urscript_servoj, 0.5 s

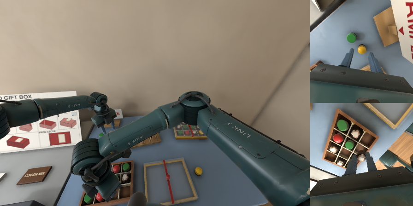R joints 88 -9 -100 101 -94 80 -25, 270 124 78, 0 1 -100, -70 -71 -1, 26. L joints 93 28 -112 69 -80 72 -96, 567 198 58, 0 1 -100, 71 -70 -1, 44. Torso joints 353. Base. Camera 117 -12 521, 83 -11 -55, -13 -99 0
servoj([1.5404, -0.1551, -1.7480, 1.7615, -1.6391, 1.4033, -0.4365]) # right
rq_move(194) # right
servoj([1.6270, 0.4938, -1.9617, 1.2073, -1.3914, 1.2555, -1.6697]) # left
rq_move(153) # left
set_torso([0.353])
set_base([0.000, 0.000, 0.0000])

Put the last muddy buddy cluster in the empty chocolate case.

servoj([1.4781, -0.1674, -1.8251, 1.7160, -1.7019, 1.3469, -0.4659]) # right
rq_move(202) # right
servoj([1.5772, 0.4754, -1.9675, 1.1688, -1.4078, 1.2177, -1.6818]) # left
